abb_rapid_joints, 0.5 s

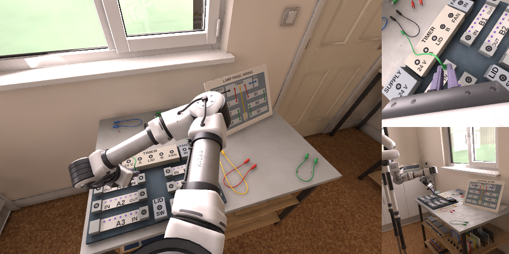R joints 33 98 -108 129 -117 98 -37, 651 86 91, 41 -40 -82, -70 -71 0, 10. Torso joints 607. Base. Camera 249 -23 673, 70 -20 -69, -28 -96 0
MoveAbsJ [32.6,98.3,-108.4,128.8,-116.6,98.0,-37.3], vmax, fine, tool0;
g_MoveTo 10.3;
Set_torso [606.9];
Set_base [0.0,0.0,0.0];

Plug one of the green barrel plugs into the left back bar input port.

MoveAbsJ [33.0,97.4,-110.7,128.8,-118.8,96.9,-36.7], vmax, fine, tool0;
g_MoveTo 0.0;
Set_base [-0.1,0.0,0.0];
